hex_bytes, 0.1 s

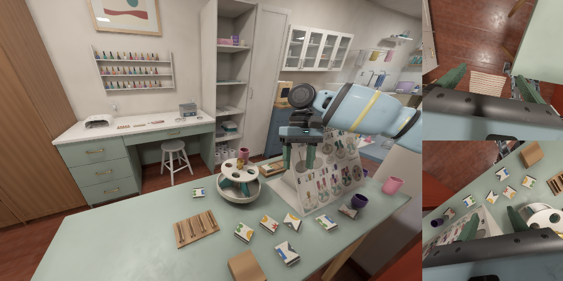R 274 265 364, 0 94 -34, -100 -1 -3, 62. L -477 304 -53, -1 100 1, 93 0 37, 110. Base. Camera 473, 0 44 90, 100 0 0

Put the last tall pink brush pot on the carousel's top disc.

7F26A582C8608306E16F3800800800800800800000800800800
